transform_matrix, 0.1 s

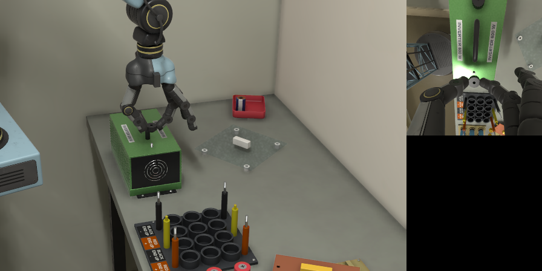R 480 -24 178, 0 0 -100, 97 -23 0, 20, tips 0 -23 175, 30 95 176, 0 20 177, -30 94 176. Base. Camera -179 -1329 922, 46 75 -47, 86 -52 2
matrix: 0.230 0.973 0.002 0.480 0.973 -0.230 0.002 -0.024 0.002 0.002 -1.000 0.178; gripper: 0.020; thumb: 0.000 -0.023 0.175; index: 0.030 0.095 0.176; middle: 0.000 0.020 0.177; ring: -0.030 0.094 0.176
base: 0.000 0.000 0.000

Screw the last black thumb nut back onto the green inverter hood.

matrix: 0.229 0.973 0.002 0.480 0.973 -0.229 0.002 -0.024 0.002 0.002 -1.000 0.175; gripper: 0.006; thumb: 0.000 -0.015 0.173; middle: 0.000 0.007 0.172
